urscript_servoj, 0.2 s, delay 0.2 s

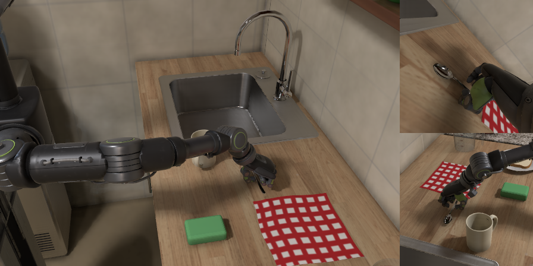R joints 99 18 60 50 93 46 -142, 690 -87 5, -5 0 -100, 100 -2 -5, 12, tips 19 32 97, 21 69 97, 6 50 71, -12 46 64, -26 44 58. Torso joints 777. Camera 356 -856 800, 16 78 -60, 98 -19 1
servoj([1.7200, 0.3137, 1.0530, 0.8696, 1.6222, 0.8048, -2.4731])
rq_move(220)
set_thumb([0.019, 0.032, 0.097])
set_index([0.021, 0.069, 0.097])
set_middle([0.006, 0.050, 0.071])
set_ring([-0.012, 0.046, 0.064])
set_little([-0.026, 0.044, 0.058])
set_torso([0.777])

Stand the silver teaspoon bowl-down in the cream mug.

servoj([1.6960, 0.3030, 1.0481, 0.8508, 1.6170, 0.7860, -2.4714])
rq_move(218)
set_thumb([0.019, 0.031, 0.097])
set_ring([-0.012, 0.047, 0.064])
